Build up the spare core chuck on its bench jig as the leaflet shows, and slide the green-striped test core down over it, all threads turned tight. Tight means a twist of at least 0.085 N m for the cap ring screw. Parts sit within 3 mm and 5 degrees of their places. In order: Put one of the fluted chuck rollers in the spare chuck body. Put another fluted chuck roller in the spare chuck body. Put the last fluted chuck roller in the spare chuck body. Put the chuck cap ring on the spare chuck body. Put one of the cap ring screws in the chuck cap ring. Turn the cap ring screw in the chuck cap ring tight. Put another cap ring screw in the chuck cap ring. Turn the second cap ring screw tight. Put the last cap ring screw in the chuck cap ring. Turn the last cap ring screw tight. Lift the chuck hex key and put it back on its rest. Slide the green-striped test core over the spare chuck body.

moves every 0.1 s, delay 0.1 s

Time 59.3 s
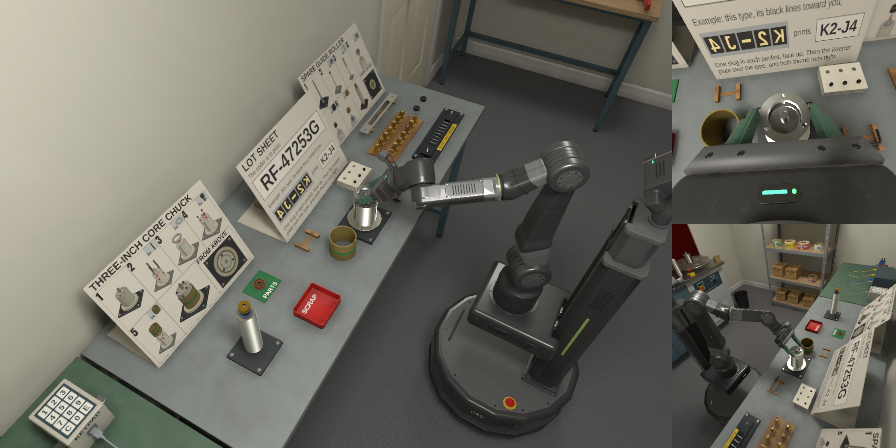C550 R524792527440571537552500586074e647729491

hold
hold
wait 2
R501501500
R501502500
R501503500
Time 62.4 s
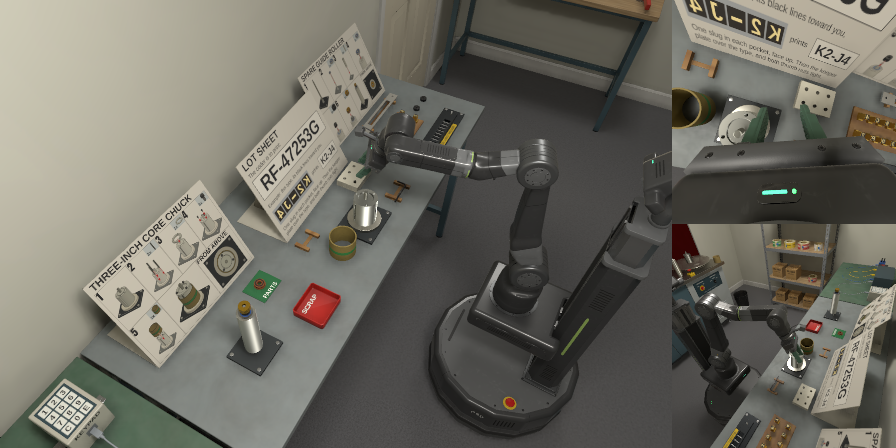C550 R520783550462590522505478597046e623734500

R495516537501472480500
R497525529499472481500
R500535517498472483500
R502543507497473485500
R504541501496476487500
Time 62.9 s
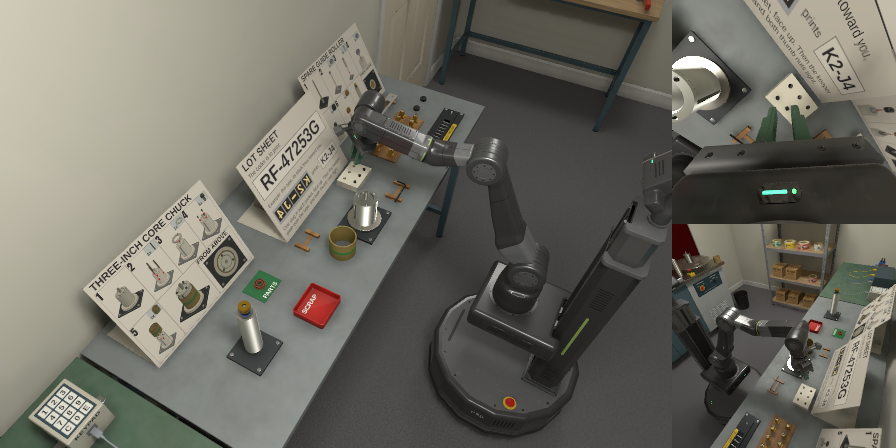C550 R518797566488599506448489584019e602746513

R503536499496481490500
R502526499497490495500
R502517499499497498500
R502508499
hold
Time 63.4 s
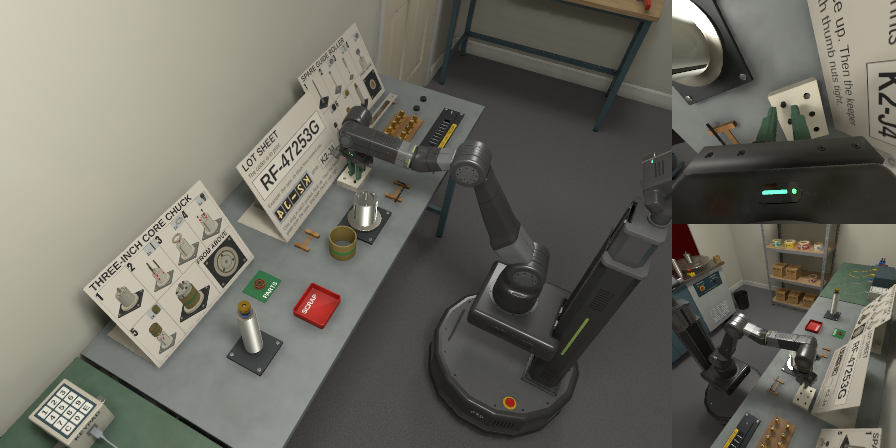C550 R519812566501600500429501570019e597750515

hold
hold
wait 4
R501504499
R501509499
R500510500
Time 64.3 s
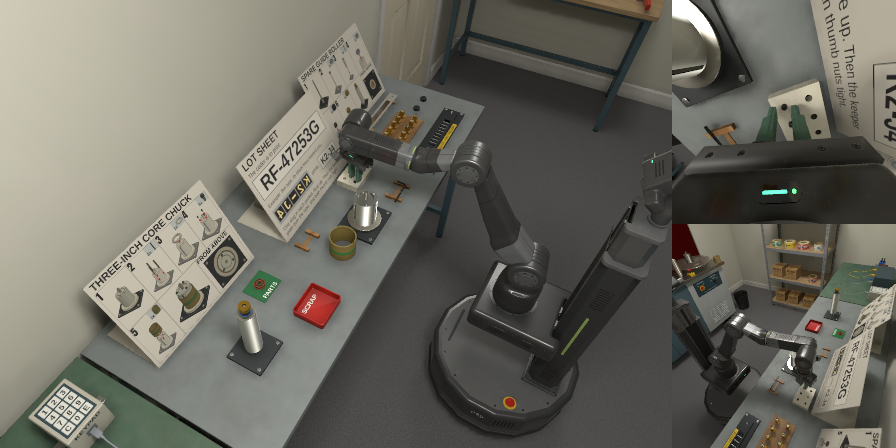C550 R519815565500600500429500570019e597750515

R500509500
R501505500
hold
hold
R501499500500500500480
hold
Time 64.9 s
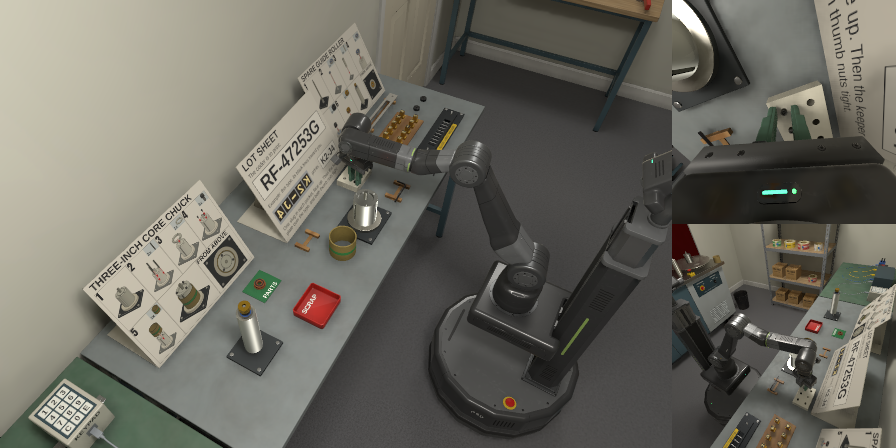C550 R519817565500600500429500570019e596750515

hold
hold
hold
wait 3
R501489499500497500500
R501478497500492500500
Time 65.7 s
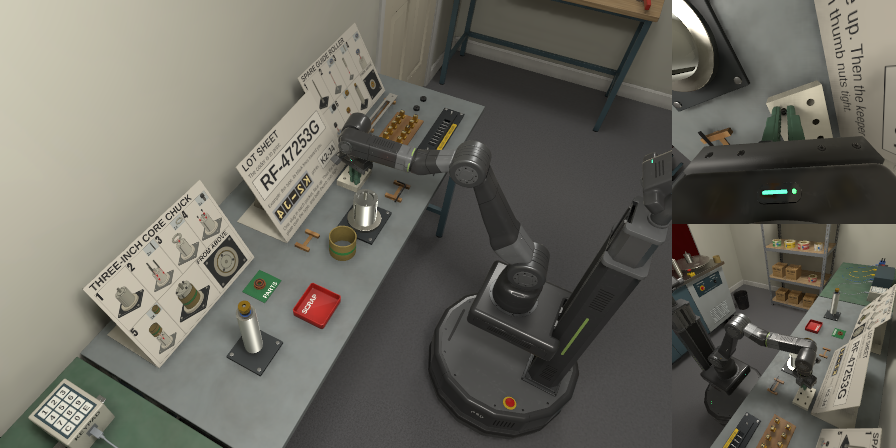C550 R519816565501600500428501569009e596750515

R501470493500478501500
R501467489500464500500
R501468481500458500500
R500472474500456500500
R501477471500455500500
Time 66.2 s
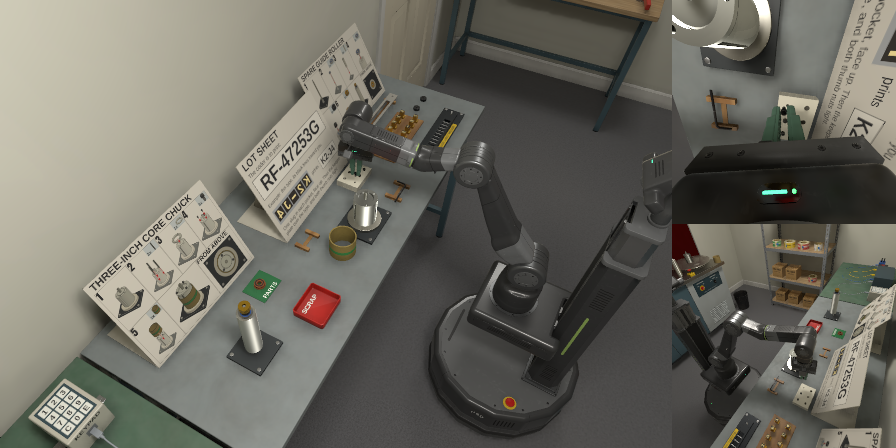C550 R519799557500600500401500511009e599747511

R501483471500454500500
R501485469499454500500
R501487466499454500500
R501489468500455500500
R501490472500457500500
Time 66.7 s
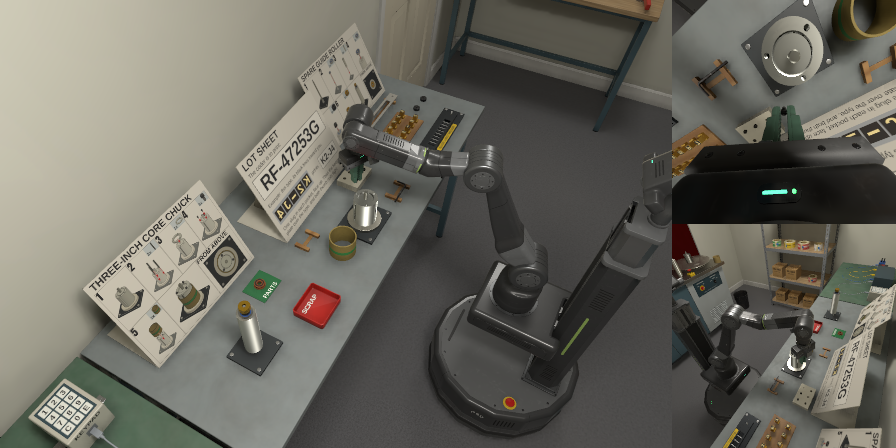C550 R519791540500600500429500430009e603743503

R500493478499466500500
R501495483499476500500
R501499486500488500500
R501502488
R501502494500500501500
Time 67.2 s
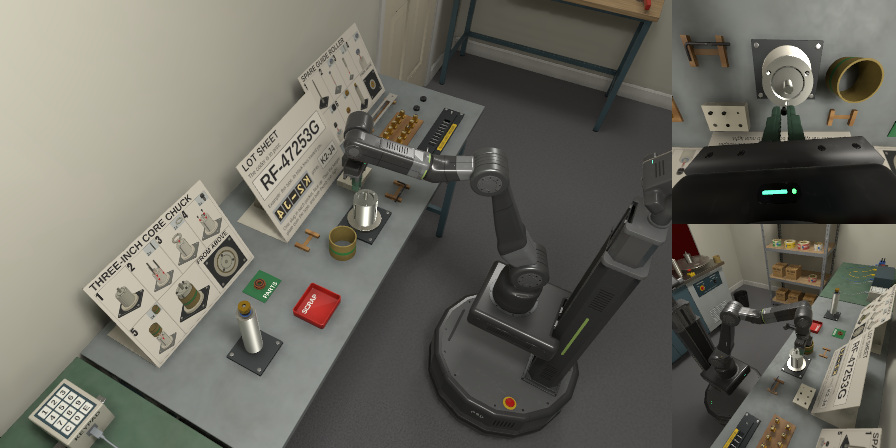C550 R518790530501600500460500408009e605742499

hold
hold
R501499500
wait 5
R502501500
R502503500
R501503500
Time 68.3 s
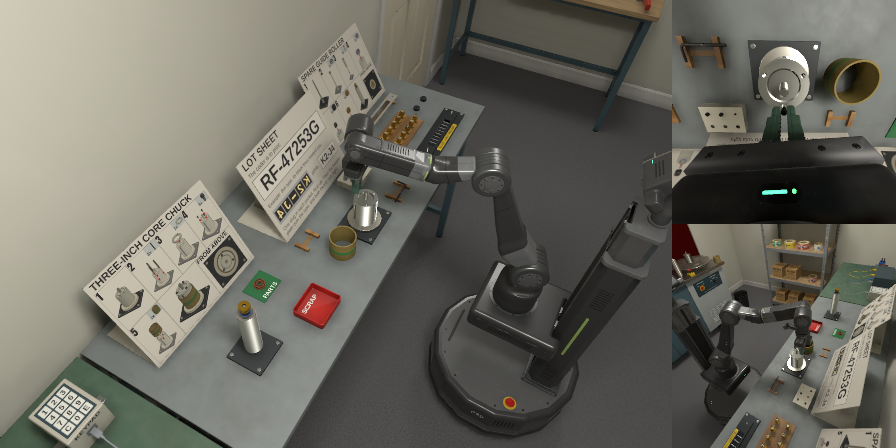C550 R518791530500600500460500408009e605741499

R501504500
R501504500
R501503500
R501503500
hold
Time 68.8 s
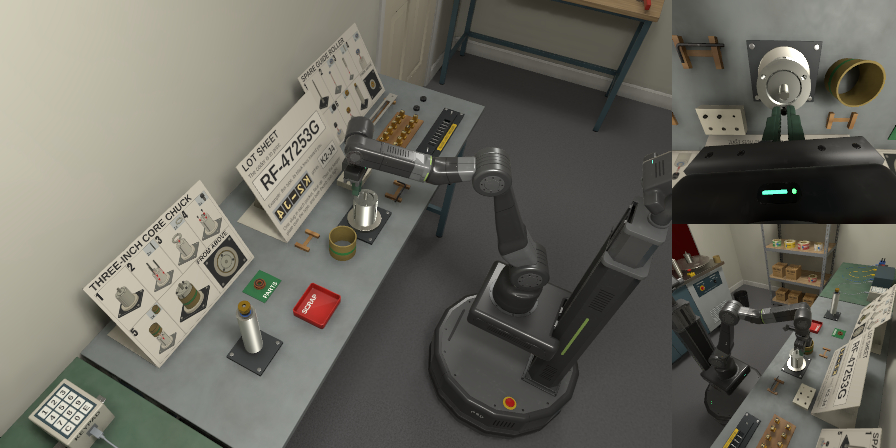C550 R518793530500600500460500408009e606741499

hold
R502500500500525500500
R502500500500550500500
R502500499499557500500
R502500499499557500500
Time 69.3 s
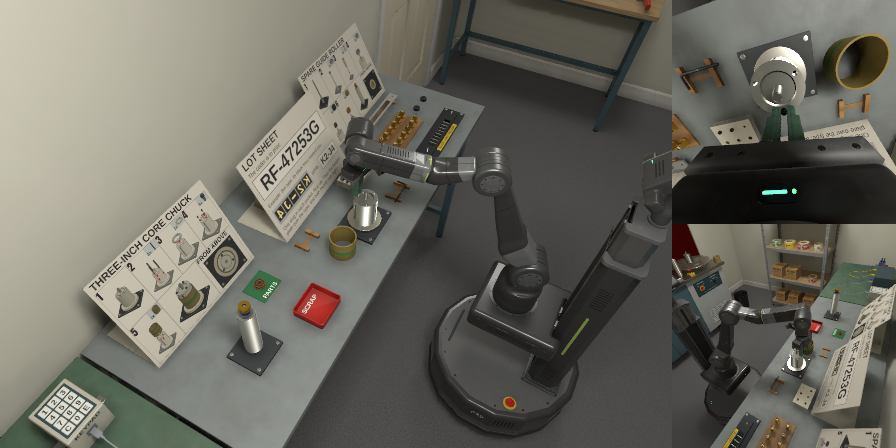C550 R518793530500600500422500438009e606741499

R502500499500558499500
R502500499500558499500
R501500499500558500500
R501500499500558500500
R501500499499558500500
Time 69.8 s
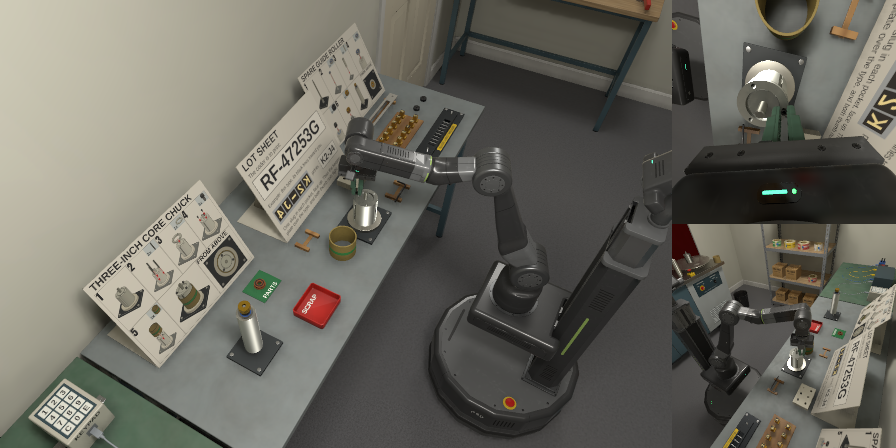C550 R518793530500600501409500543009e606741499

R501500499499558500500
R501500499500558500500
R501500499500558500500
R501500499500558500500
R501500500500558500500
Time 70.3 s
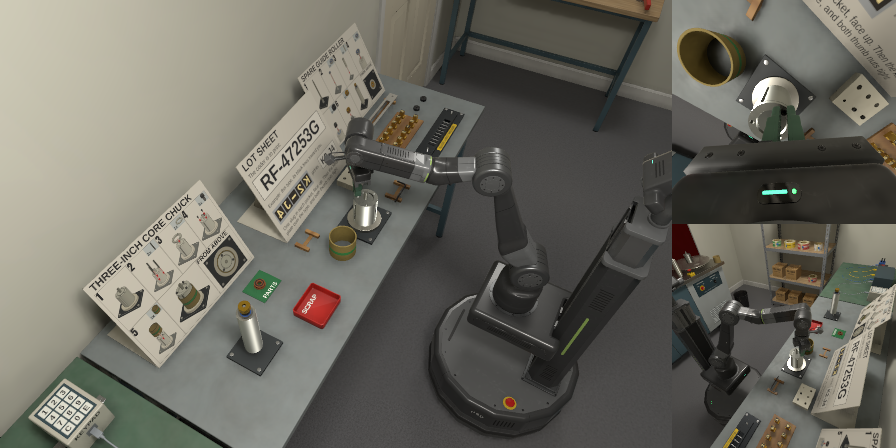C550 R518794530500600500499500600009e606741499

R501500500500558500500
R501500500500558500500
R501500500500557501500
R501500500500557501500
R501500500500558500500
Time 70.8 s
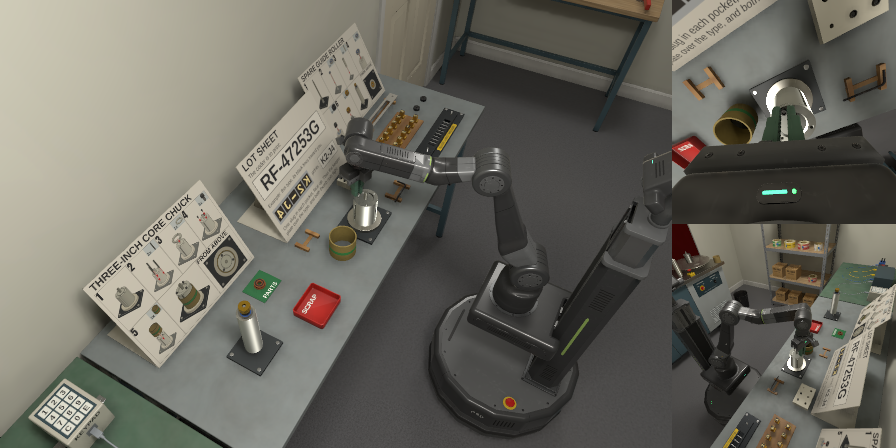C550 R518794530500600500589500546009e606741499

R501500500500558500500
R501500500500558500500
R501500500500558500500
R502500500500558500500
R502500500500558500500
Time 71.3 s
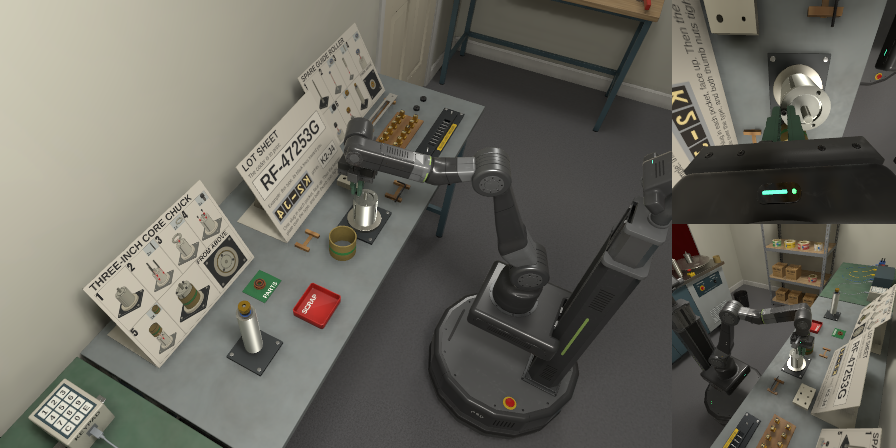C550 R518794530500600500580500440009e605742499

R502500500500558500500
R502500500500554500510
R502500500500533500504
R502500500500511500500
hold
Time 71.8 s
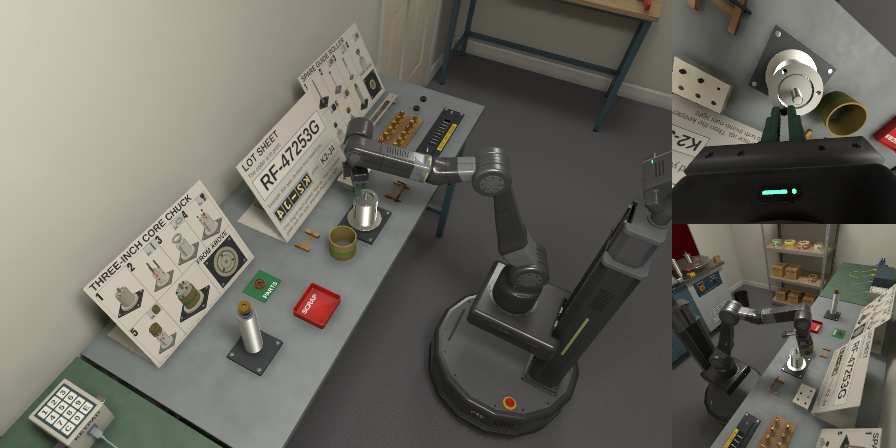C550 R518794530500600499508499400019e606741499

hold
hold
R501499500500496500500
R501499500500475500500
R501499500500453500500
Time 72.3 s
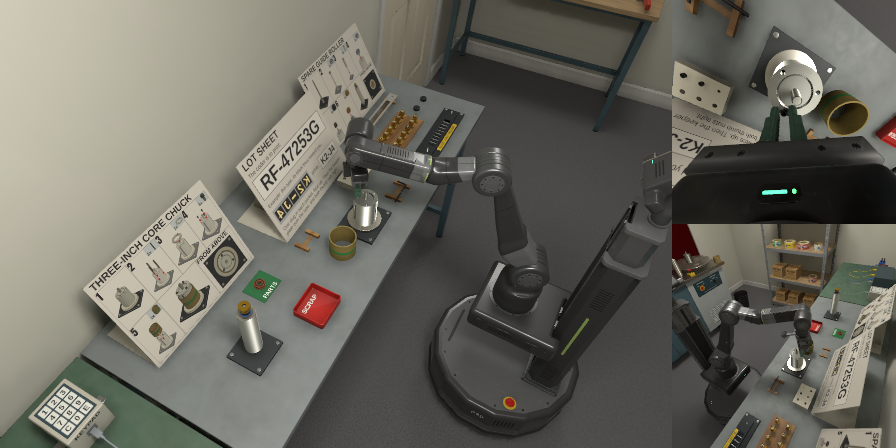C550 R518794530500600500515500401013e605741499

R501499500500444500500
R501499500500443500500
R501499500500442500500
R501500500500442500500
R501500500500442500500
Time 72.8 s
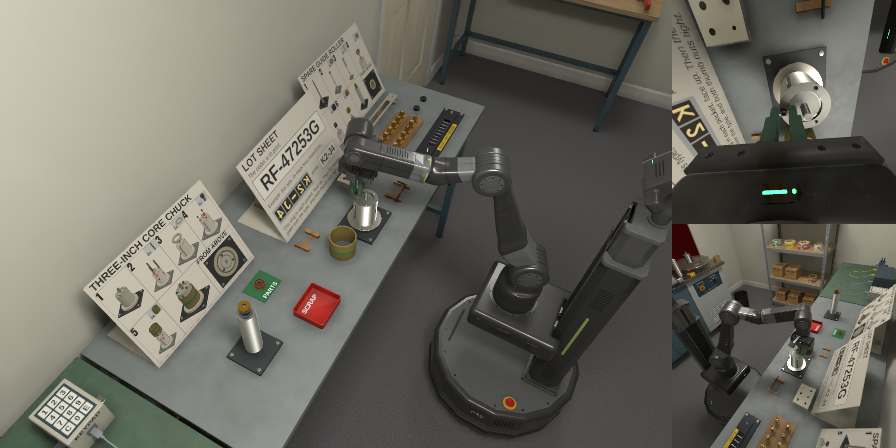C550 R518794530500600500594500466013e605742499

R501499500499442500500
R501499500499442500500
R501499500500442501500
R502499500500442501500
R502499500500442500500
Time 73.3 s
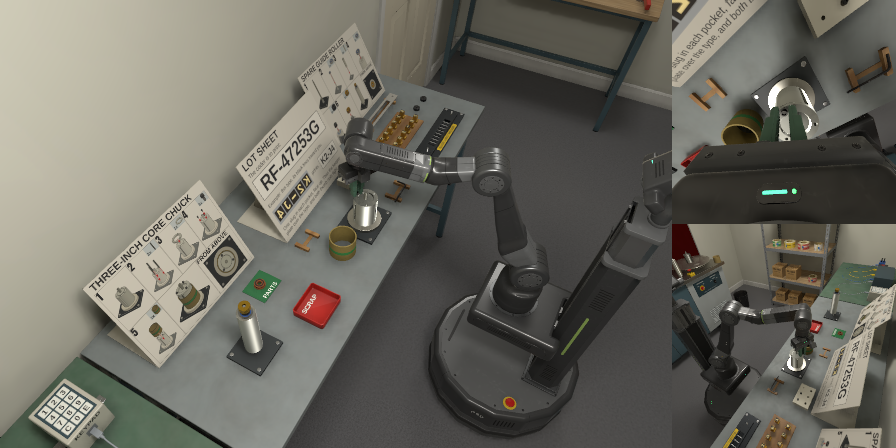C550 R518794530500600500572500570013e606741499

R501499500500442500500
R501499500500442500500
R501499500500442500500
R501500500500442500500
R501500500500442500500
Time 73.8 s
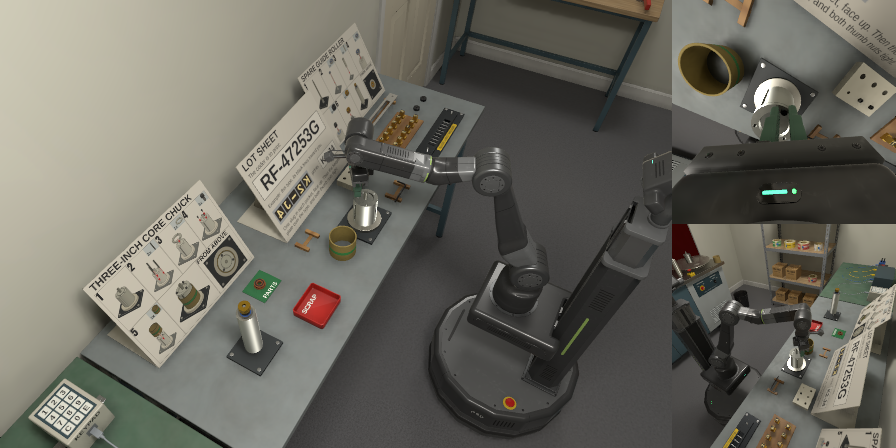C550 R518794530500600500468500595013e605741499

R501499500500442500500
R501499500500443500500
R501499500500443501500
R501499500500442501500
R502499500500442500500
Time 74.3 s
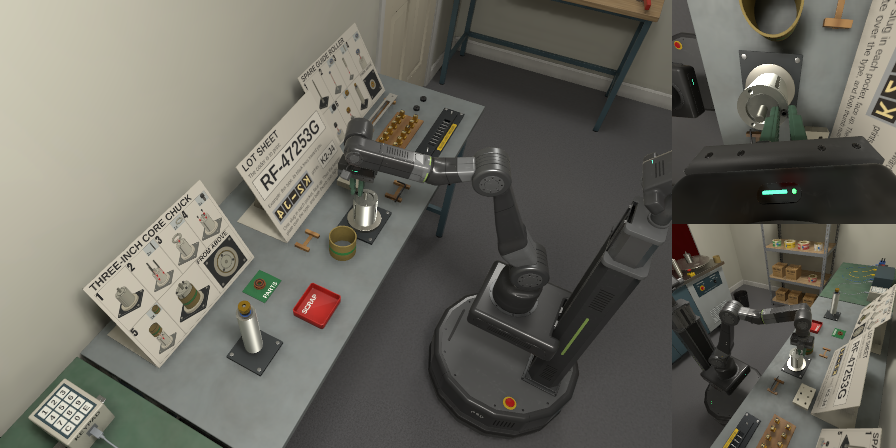C550 R518794530500600500401500514013e606741499

R501499500500442500500
R501499500500442500500
R501500500500442500500
R501500500500446500487
R501499500500467501500
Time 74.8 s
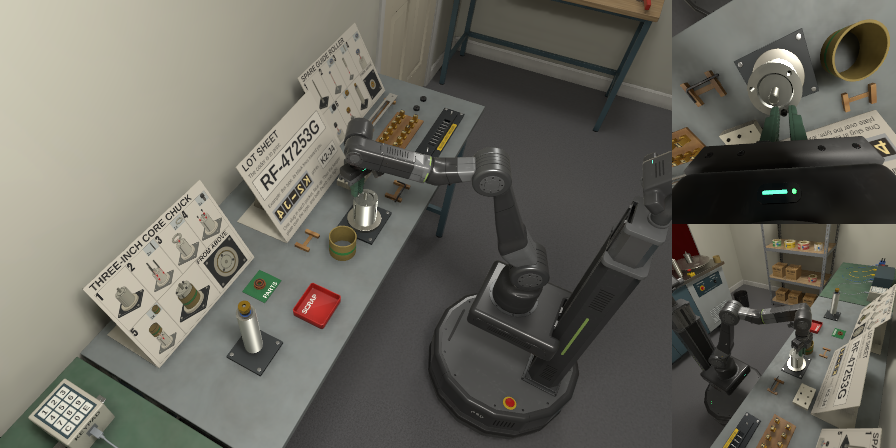C550 R518794530501600500443500418013e605742499

R501499500500489501500
hold
hold
hold
R501499500500525500500
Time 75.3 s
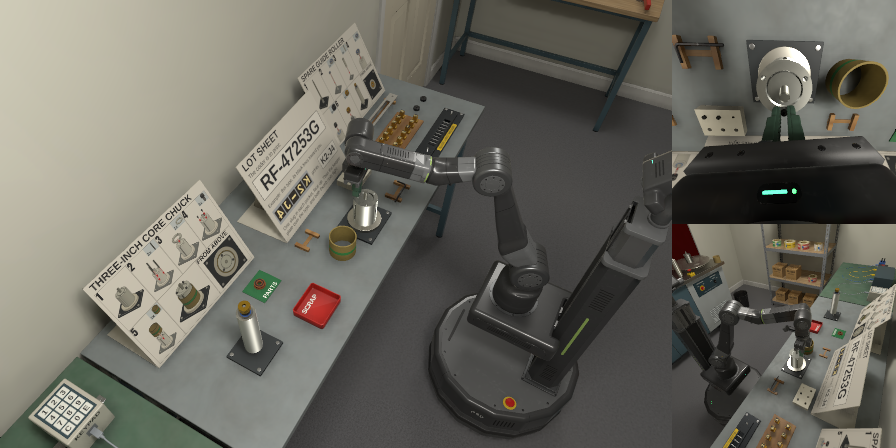C550 R518794530500600500460500408009e606741499

R501499500499549500500
R501499500500557500500
R501499500500558500500
R501499500500558500500
R501499500500558500500
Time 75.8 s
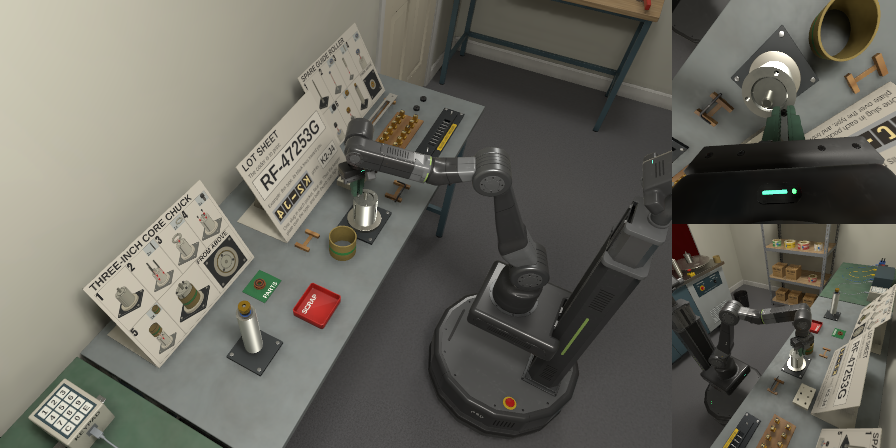C550 R518794530500600500403500477009e606741499

R501499500500558500500
R501499500500558500500
R502499500500558500500
R502499500500558500500
R502499500500558500500
